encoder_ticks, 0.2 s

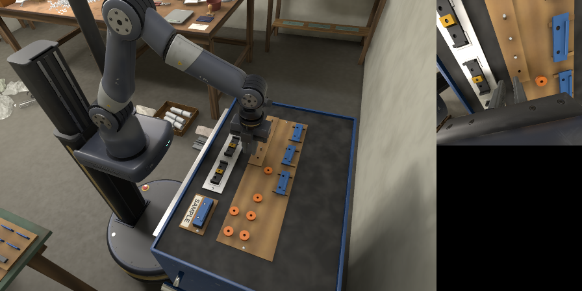R joints -7 35 83 0 63 97, 523 58 44, 0 -1 -100, 100 0 0, 18. Torso joints 541. Base. Camera 679 -470 678, -30 60 -74, 92 38 -7
1966,2441,2991,2044,2761,3155,18,541,0,0,2048

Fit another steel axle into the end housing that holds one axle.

1926,2482,2927,2047,2781,3195,18,541,0,0,2048
